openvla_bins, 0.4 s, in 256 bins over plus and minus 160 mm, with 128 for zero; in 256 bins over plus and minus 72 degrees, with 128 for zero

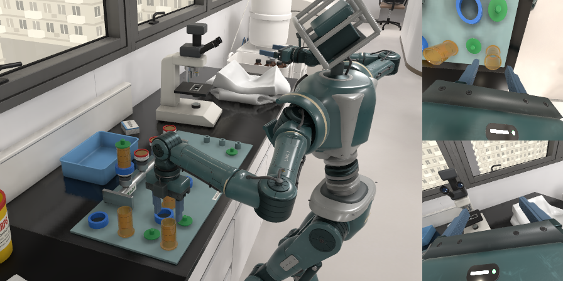R 259 -409 1860, -81 -28 51, 58 -36 73, 110. L -117 197 1130, -3 89 46, 88 24 -40, 58. Base. Camera 1662, 3 -89 -45

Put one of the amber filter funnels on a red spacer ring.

128 128 128 128 128 128 255 127 155 142 128 128 128 135 128 128 128
